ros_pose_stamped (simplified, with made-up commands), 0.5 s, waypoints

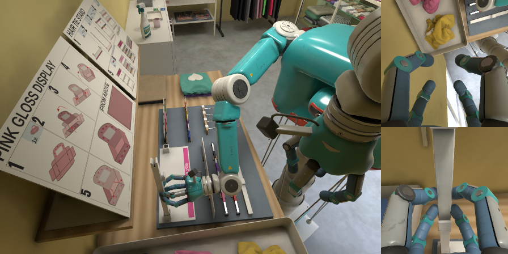R 649 -146 216, 87 -48 -11, -40 -57 -72, 23, tips 0 -18 121, 18 0 121, 0 18 121, -18 0 121. L 503 142 552, 0 0 -100, 0 -100 0, 42, tips 0 28 123, 28 0 123, 0 -28 123, -28 0 123. Base. Camera 750 185 861, -37 -58 -72, -82 57 -3
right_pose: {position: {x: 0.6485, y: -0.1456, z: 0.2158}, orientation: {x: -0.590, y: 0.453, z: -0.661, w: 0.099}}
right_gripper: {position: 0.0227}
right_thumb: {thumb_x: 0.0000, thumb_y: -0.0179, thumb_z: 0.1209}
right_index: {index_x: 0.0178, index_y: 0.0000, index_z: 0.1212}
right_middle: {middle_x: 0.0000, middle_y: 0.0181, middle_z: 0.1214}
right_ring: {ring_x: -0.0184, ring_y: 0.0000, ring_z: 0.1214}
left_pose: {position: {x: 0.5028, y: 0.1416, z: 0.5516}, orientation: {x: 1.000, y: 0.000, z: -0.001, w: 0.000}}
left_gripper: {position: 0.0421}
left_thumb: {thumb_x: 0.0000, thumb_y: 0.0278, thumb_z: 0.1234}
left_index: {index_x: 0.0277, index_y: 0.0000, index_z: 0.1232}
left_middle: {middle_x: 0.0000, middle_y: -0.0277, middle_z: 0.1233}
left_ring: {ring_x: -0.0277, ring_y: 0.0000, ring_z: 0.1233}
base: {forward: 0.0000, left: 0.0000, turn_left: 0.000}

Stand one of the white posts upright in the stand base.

right_pose: {position: {x: 0.6486, y: -0.1451, z: 0.1880}, orientation: {x: -0.591, y: 0.452, z: -0.661, w: 0.098}}
right_gripper: {position: 0.0077}
right_thumb: {thumb_x: 0.0000, thumb_y: 0.0010, thumb_z: 0.1089}
right_index: {index_x: -0.0132, index_y: 0.0020, index_z: 0.0992}
right_middle: {middle_x: -0.0010, middle_y: -0.0138, middle_z: 0.0974}
right_ring: {ring_x: 0.0136, ring_y: 0.0020, ring_z: 0.0974}
left_pose: {position: {x: 0.5027, y: 0.1415, z: 0.5515}, orientation: {x: 1.000, y: 0.000, z: 0.000, w: 0.000}}
left_gripper: {position: 0.0420}
left_index: {index_x: 0.0285, index_y: 0.0000, index_z: 0.1233}
left_middle: {middle_x: 0.0000, middle_y: -0.0285, middle_z: 0.1233}
left_ring: {ring_x: -0.0285, ring_y: 0.0000, ring_z: 0.1233}
base: {forward: -0.0002, left: 0.0000, turn_left: 0.000}
